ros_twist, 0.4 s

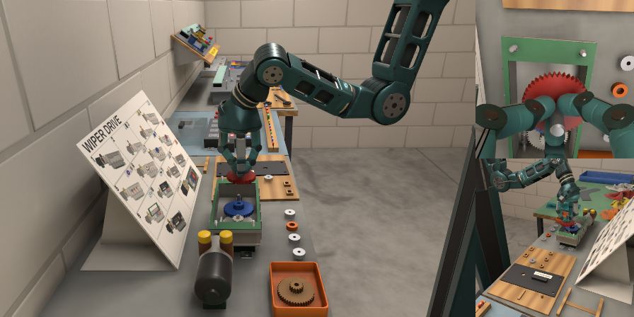R 414 184 987, 0 -1 -100, -100 8 0, 6, tips 0 -9 152, 10 6 153, -12 7 152. Base. Camera 124 873 1329, 36 -85 -39, -92 -39 -2

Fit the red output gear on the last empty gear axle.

twist: {linear: {x: 0.003, y: 0.023, z: -0.040}, angular: {x: 0.00, y: 0.00, z: 0.00}}
gripper: {position: 0.000}
thumb: {thumb_x: 0.000, thumb_y: 0.000, thumb_z: 0.000}
index: {index_x: 0.000, index_y: 0.000, index_z: 0.000}
middle: {middle_x: 0.000, middle_y: 0.000, middle_z: 0.000}
cmd_vel: {linear: {x: 0.000, y: 0.000}, angular: {z: 0.000}}
